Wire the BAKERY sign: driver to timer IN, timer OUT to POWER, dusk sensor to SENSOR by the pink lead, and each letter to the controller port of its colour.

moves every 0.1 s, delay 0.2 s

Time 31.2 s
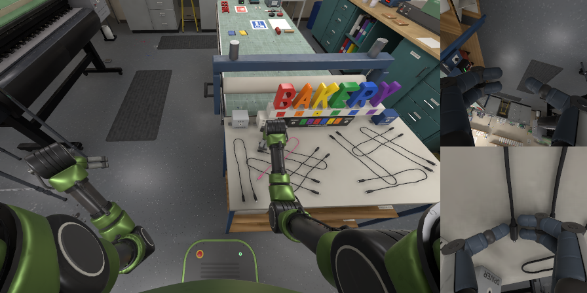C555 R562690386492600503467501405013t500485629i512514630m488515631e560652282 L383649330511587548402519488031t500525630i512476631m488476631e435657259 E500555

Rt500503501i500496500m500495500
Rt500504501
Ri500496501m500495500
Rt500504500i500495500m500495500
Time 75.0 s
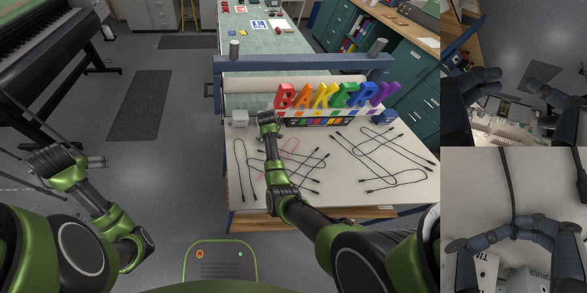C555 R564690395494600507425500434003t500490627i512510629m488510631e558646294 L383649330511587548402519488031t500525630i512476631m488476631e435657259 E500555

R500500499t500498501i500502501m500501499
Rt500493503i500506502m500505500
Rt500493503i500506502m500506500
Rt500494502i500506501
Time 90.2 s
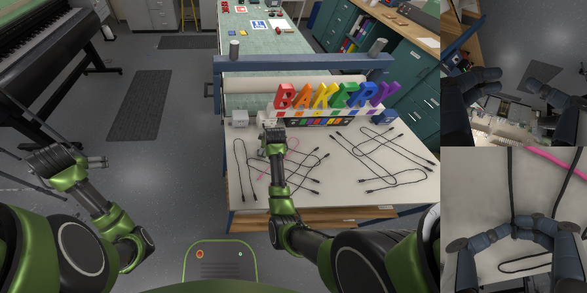C555 R558689373491600502471500404004t500489629i512510630m488511631e559656271 L383649330511587548402519488031t500525630i512476631m488476631e435657259 E500555

hold
Rt500503498i500499499m500497499
Rt500499499i500502499m500500499
Rt500495500i500505500m500504500
Rt500494501i500506501m500505500
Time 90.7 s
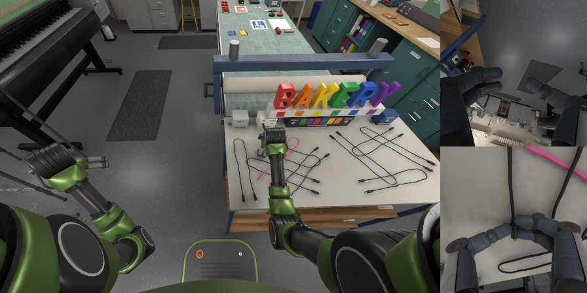C555 R558689373491600502471500404005t500489629i512510630m488511631e559656271 L383649330511587548402519488031t500525630i512476631m488476631e435657259 E500555

Rt500495501i500505501
hold
Rt500499500i500501500
R501499499
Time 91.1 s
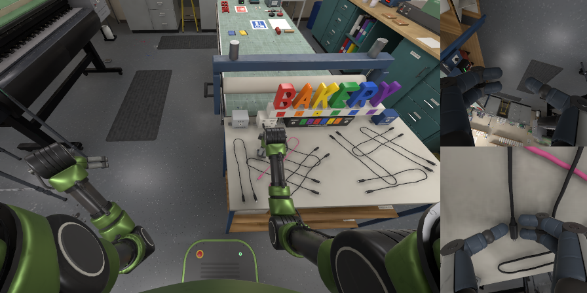C555 R558689373491600502471500404015t500483630i512516631m488516631e559656271 L383649330511587548402519488031t500525630i512476631m488476631e435657259 E500555

Rt500505500i500495500m500495500
hold
R500499499t500505500i500495500m500495500
Rt500505500i500495500m500495500
R500499499t500503500i500495500m500497500
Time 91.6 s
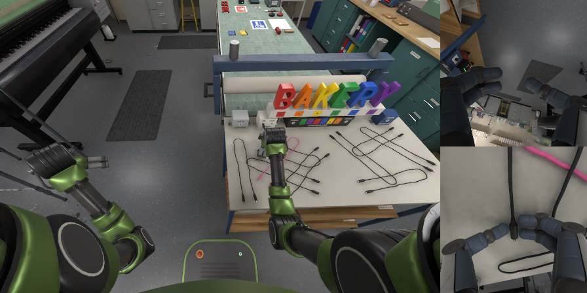C555 R558689373491600502471500404010t500486630i512513631m488513631e559656271 L383649330511587548402519488031t500525630i512476631m488476631e435657259 E500555

Rt500501499i500499499m500499499
Rt500505497i500496498m500496498
hold
hold
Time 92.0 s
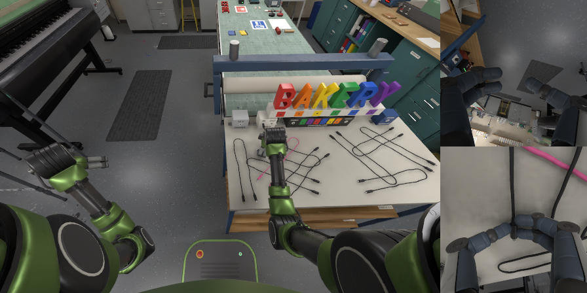C555 R558689373491600502471500404005t500488630i512510632m488511632e559656271 L383649330511587548402519488031t500525630i512476631m488476631e435657259 E500555

hold
hold
hold
hold
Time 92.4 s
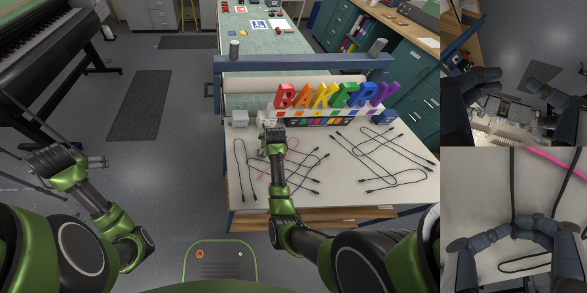C555 R558689373491600502471500404004t500489630i512510631m488511631e559656271 L383649330511587548402519488031t500525630i512476631m488476631e435657259 E500555

hold
Rt500504498i500497498m500497498
Rt500500499i500501499m500500499
Rt500496499i500505499m500504499
Rt500494500i500506500m500505500
Rt500494500i500505500m500505500
Rt500497500m500503500
Rt500499500i500501500m500501500
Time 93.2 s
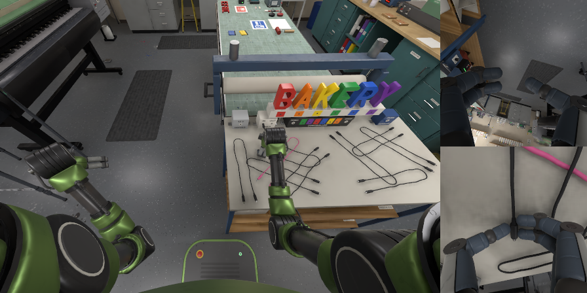C555 R558689373491600502471500404011t500486629i512513630m488514631e559656271 L383649330511587548402519488031t500525630i512476631m488476631e435657259 E500555

hold
hold
R501500499
Rt500505500i500495500m500495500
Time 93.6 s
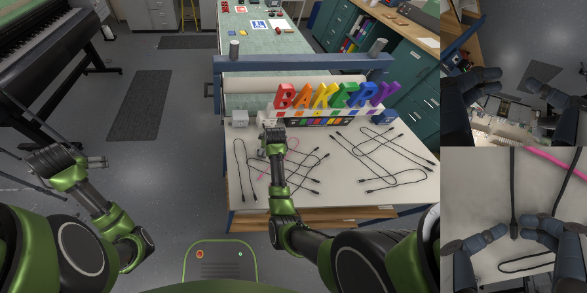C555 R558689373491600502471500404016t500483629i512516631m488516631e559656271 L383649330511587548402519488031t500525630i512476631m488476631e435657259 E500555

hold
R500500499t500505500i500495500m500495500
Rt500505500i500495500m500495500
Rt500503500i500495500m500495500
Rt500501500i500499500m500499500
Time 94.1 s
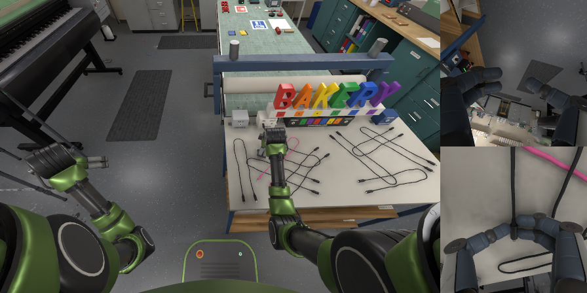C555 R558689373491600502471500404007t500487629i512511631m488512631e559656271 L383649330511587548402519488031t500525630i512476631m488476631e435657259 E500555

Rt500505497i500497498m500496498
Ri500497498
hold
hold
hold
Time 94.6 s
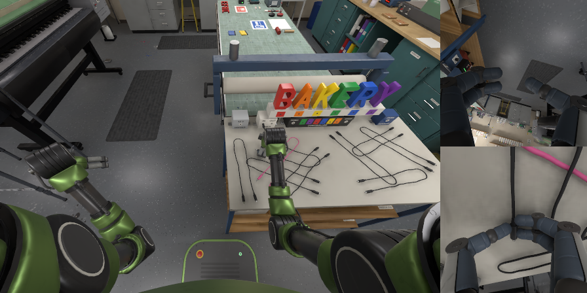C555 R558689373491600502471500404005t500489629i512510631m488511631e559656271 L383649330511587548402519488031t500525630i512476631m488476631e435657259 E500555

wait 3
R501496499t500503498m500497498
R500494499t500499499i500502499m500501499
R500493499t500494500i500506499m500505499
R500494499t500496500i500504500m500504500
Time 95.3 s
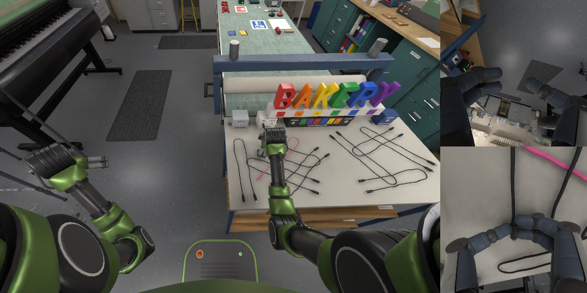C555 R558689373491600502471500404005t500489629i512510631m488511631e559656271 L383649330511587548402519488031t500525630i512476631m488476631e435657259 E500555

R501492499t500489500i500511500m500511500
R501488499t500490500i500510500m500510500
R501484499
R500483500
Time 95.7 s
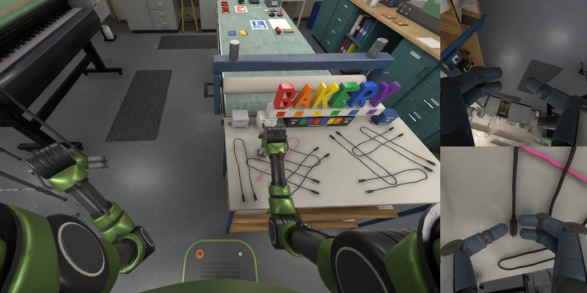C555 R558687373491600502471500404020t500481629i512518630m488518631e559656272 L383649330511587548402519488031t500525630i512476631m488476631e435657259 E500555

R500487500m500502500
hold
hold
hold
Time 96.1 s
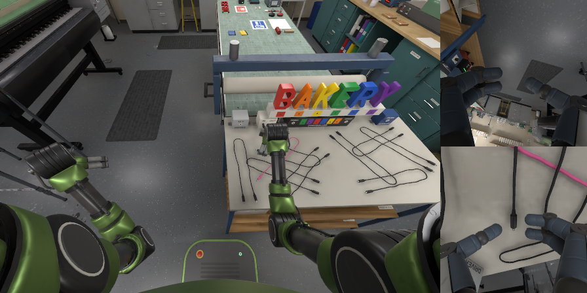C555 R558682373491600502471500404032t500475629i512524630m488524631e559655273 L383649330511587548402519488031t500525630i512476631m488476631e435657259 E500555

hold
R500505499500505500500t500504500i500496500m500496500
R500511499500509499500t500505500i500495500m500495500
R499516499500510499500m500495500
R499518499501508500500i500499500m500498500
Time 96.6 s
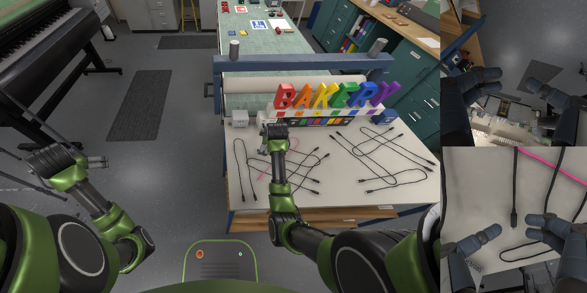C555 R558682373491600502470500405031t500475629i512523630m488523631e559655273 L383649330511587548402519488031t500525630i512476631m488476631e435657259 E500555

R500515499501504500500t500509495i500493497m500493497
R500512498t500503498i500498499m500497499
Rt500509495i500493497m500493497
R500503499t500497503i500501502m500502502
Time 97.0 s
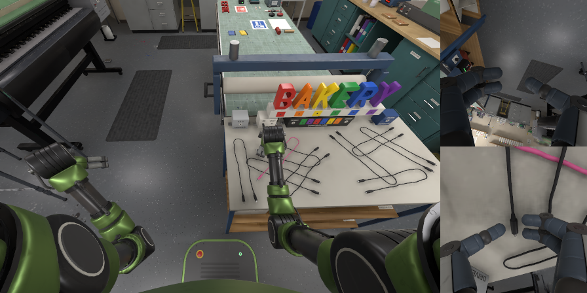C555 R557687373492600504461500408020t500481628i512519630m488518630e558656272 L383649330511587548402519488031t500525630i512476631m488476631e435657259 E500555

Ri500502502
Rt500499504i500499502m500498502
Rt500503502i500496501
Rm500495500
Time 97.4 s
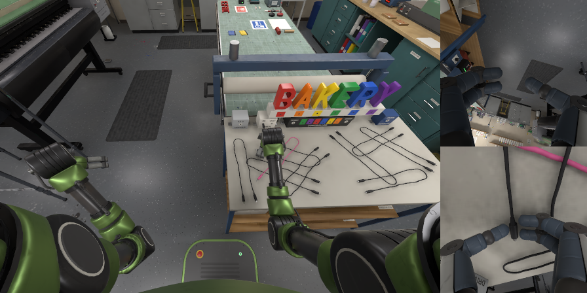C555 R557689373492600504461500408015t500484628i512516630m488516630e558656271 L383649330511587548402519488031t500525630i512476631m488476631e435657259 E500555

Rt500505500i500495500m500495500
Rt500506500i500495500m500495500
Rt500503500i500495500m500499500
Rt500501499i500499500m500499499
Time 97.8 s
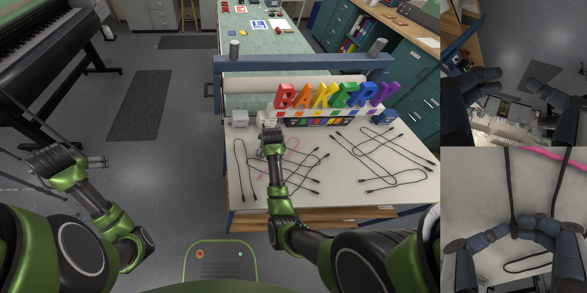C555 R557689373492600504461500408008t500487630i512512631m488512631e558656271 L383649330511587548402519488031t500525630i512476631m488476631e435657259 E500555

Rt500505497i500497498m500495498
Ri500497498m500495498
hold
hold
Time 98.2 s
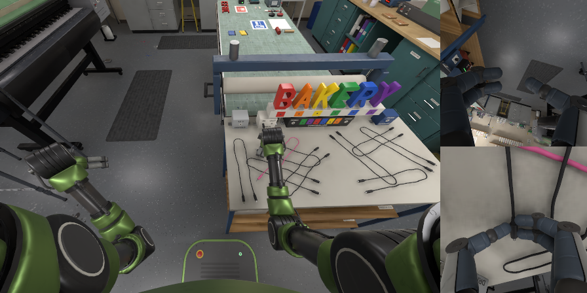C555 R557689373492600504461500408005t500488630i512510631m488511631e558656271 L383649330511587548402519488031t500525630i512476631m488476631e435657259 E500555

hold
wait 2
Rt500504497m500497498
Rt500500499i500501499m500500499
Rt500496499i500505499m500504499
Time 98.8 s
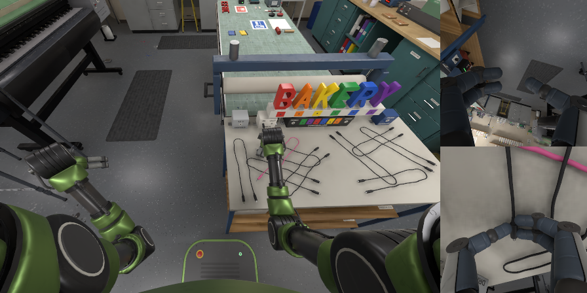C555 R557689373492600504461500408005t500489630i512510631m488511631e558656271 L383649330511587548402519488031t500525630i512476631m488476631e435657259 E500555

Rt500494500i500506500m500505500
Rt500494500m500505500
Rt500497500m500503500
Rm500501500
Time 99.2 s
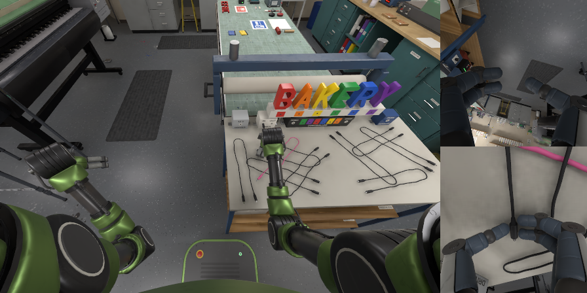C555 R557689373492600504461500408013t500485629i512514630m488514631e558656271 L383649330511587548402519488031t500525630i512476631m488476631e435657259 E500555

hold
R501500499
hold
R501501499t500505500i500495500m500495500
hold
R500500499t500505500i500495500m500495500
Rt500505500i500495500m500495500
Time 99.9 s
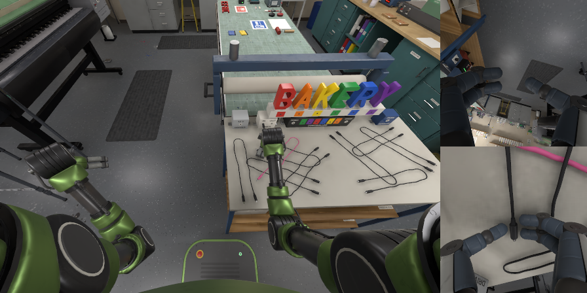C555 R557690373492600504461500408015t500483629i512515631m488516631e558656271 L383649330511587548402519488031t500525630i512476631m488476631e435657259 E500555

Rt500500501i500495500m500499500
Rt500503498i500497498m500497498
Rt500513491i500490494m500489494
Rt500521484i500484489m500483490
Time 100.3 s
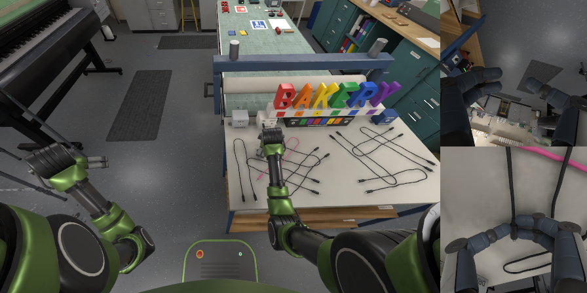C555 R557689373492600504461501408006t500488630i512510631m488511631e558656271 L383649330511587548402519488031t500525630i512476631m488476631e435657259 E500555

Rt500521483i500483489m500482489
Rt500517487i500485490m500484490
Rt500514491i500486492m500485491
Rt500514490i500486491
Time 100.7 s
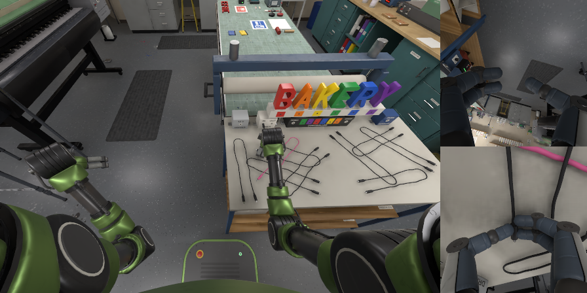C555 R557690373492600504461500408001t500492626i512509630m488511631e558656271 L383649330511587548402519488031t500525630i512476631m488476631e435657259 E500555

hold
Rt500513491i500487492m500486491
Rt500511493i500489493m500488493
Rt500509495i500491495m500490494
Rt500506497i500493496m500492496
Rt500504499i500495497m500494497
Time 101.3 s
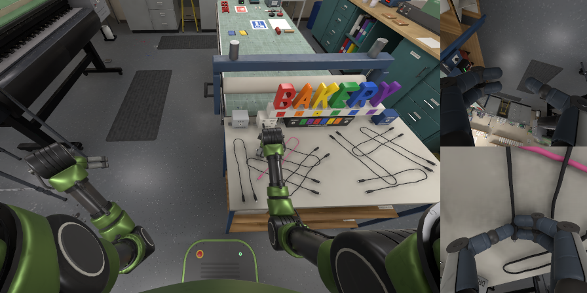C555 R557690373492600504461500408001t500492626i512509630m488511631e558656271 L383649330511587548402519488031t500525630i512476631m488476631e435657259 E500555

Rt500502500i500497498m500496498
Rt500501500m500497498
Rt500498500i500501499m500500498
Rt500494501i500504500m500504499
